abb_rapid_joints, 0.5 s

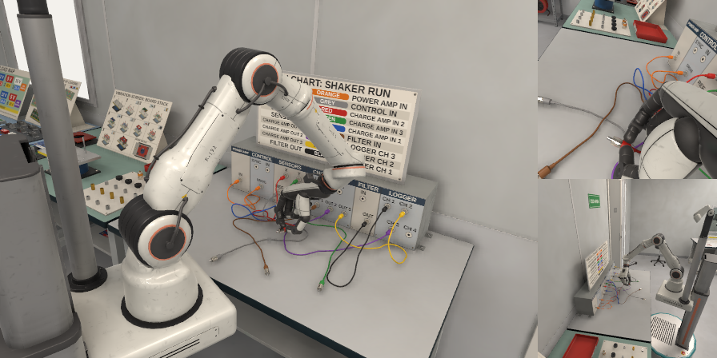R joints -1 32 103 -118 -80 100, 499 134 64, -33 -2 -94, 4 100 -4, 0, tips 24 53 155, 26 79 157, 9 64 89, -14 61 79, -31 60 72. Torso joints 501. Base. Camera -153 -669 705, 54 74 -41, 82 -58 3
MoveAbsJ [-0.5,31.9,103.0,-117.9,-79.9,99.7], vmax, fine, tool0;
g_MoveTo 0.0;
Set_thumb [24.4,52.8,154.6];
Set_index [25.8,79.2,156.8];
Set_middle [9.3,64.0,89.0];
Set_ring [-14.1,60.7,79.2];
Set_little [-31.2,59.6,72.1];
Set_torso [501.5];
Set_base [0.0,0.0,0.0];

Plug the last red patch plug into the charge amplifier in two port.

MoveAbsJ [3.1,20.5,115.7,-105.6,-59.9,109.0], vmax, fine, tool0;
g_MoveTo 0.2;
Set_thumb [26.5,69.5,146.1];
Set_index [28.9,63.2,147.6];
Set_middle [9.3,63.6,89.7];
Set_ring [-14.6,60.8,79.1];
Set_little [-30.6,59.4,72.5];
Set_base [0.0,-0.2,0.0];
